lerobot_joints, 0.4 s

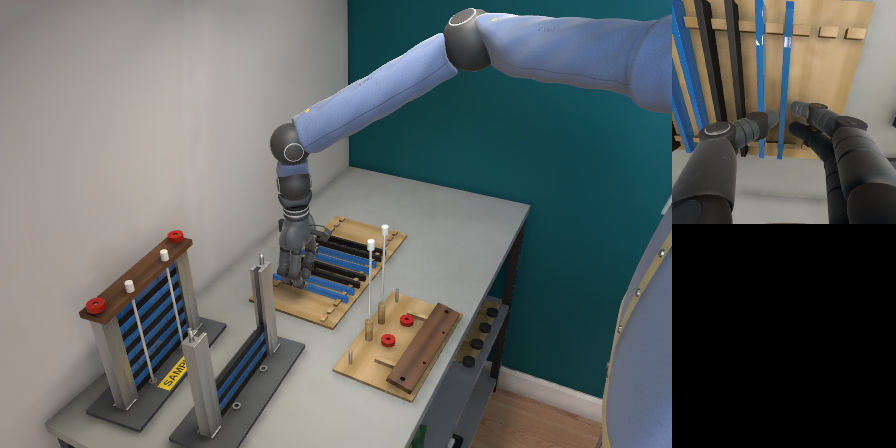R joints 85 37 -115 76 -63 1 41, 858 -350 48, 0 -3 -100, 0 100 -3, 13, tips 0 -18 176, 15 17 178, -15 17 177. Torso joints 866. Base. Camera 217 637 907, 41 -75 -52, -88 -47 -2
{"j1.pos": 84.7, "j2.pos": 36.5, "j3.pos": -115.2, "j4.pos": 75.6, "j5.pos": -62.6, "j6.pos": 1.0, "j7.pos": 40.7, "grip.pos": 9, "thumb_x.pos": 0.0, "thumb_y.pos": -18.2, "thumb_z.pos": 175.9, "index_x.pos": 15.2, "index_y.pos": 17.3, "index_z.pos": 177.6, "middle_x.pos": -15.2, "middle_y.pos": 17.5, "middle_z.pos": 177.4, "t1.pos": 866.0, "forward.pos": 0.0, "left.pos": 0.0, "turn_left.pos": 0.0}

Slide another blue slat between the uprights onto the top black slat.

{"j1.pos": 83.5, "j2.pos": 36.1, "j3.pos": -115.2, "j4.pos": 74.5, "j5.pos": -61.6, "j6.pos": 0.7, "j7.pos": 40.2, "grip.pos": 8, "thumb_x.pos": 0.0, "thumb_y.pos": -18.3, "thumb_z.pos": 176.8, "index_x.pos": 15.2, "index_y.pos": 16.9, "index_z.pos": 178.5, "middle_x.pos": -15.2, "middle_y.pos": 17.0, "middle_z.pos": 178.4, "t1.pos": 866.2, "forward.pos": 0.0, "left.pos": 0.0, "turn_left.pos": 0.0}
